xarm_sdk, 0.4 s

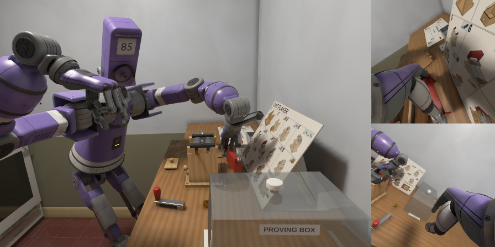R 487 -340 319, 19 9 -98, 89 41 20, 17, tips 15 24 124, 15 69 125, 7 43 74, -10 40 66. L 594 119 83, 11 -12 -99, 66 -74 16, 96, tips 15 10 124, 21 -103 125, 4 -102 125, -12 -99 121. Base. Camera 911 -657 437, -55 79 -25, 83 56 -6
right.set_servo_cartesian([486.8, -340.0, 319.2, 168.2, 0.0, 115.0])
right.set_gripper_position(150)
right.move_thumb(15.4, 24.4, 124.2)
right.move_index(15.2, 69.3, 125.5)
right.move_middle(6.5, 43.3, 74.2)
right.move_ring(-9.9, 40.1, 65.8)
left.set_servo_cartesian([593.5, 119.0, 83.1, 170.9, 0.0, 41.9])
left.set_gripper_position(850)
left.move_thumb(15.1, 10.2, 123.6)
left.move_index(20.8, -103.1, 124.8)
left.move_middle(3.9, -102.0, 125.2)
left.move_ring(-12.2, -98.8, 121.3)
base.move(0.0, 0.0, 0.0)

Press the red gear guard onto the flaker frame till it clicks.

right.set_servo_cartesian([486.9, -340.0, 319.1, 168.2, 0.0, 115.0])
right.set_gripper_position(148)
right.move_thumb(15.4, 24.5, 124.2)
right.move_index(15.1, 68.8, 125.4)
right.move_middle(6.5, 42.8, 73.5)
right.move_ring(-9.9, 40.3, 65.5)
left.set_servo_cartesian([590.1, 115.8, 110.1, 171.0, 0.0, 33.9])
left.set_gripper_position(730)
left.move_thumb(15.1, -18.9, 127.4)
left.move_index(20.2, -91.2, 127.0)
left.move_middle(4.0, -89.1, 125.3)
left.move_ring(-12.3, -99.1, 121.4)
base.move(0.0, -0.2, 0.0)
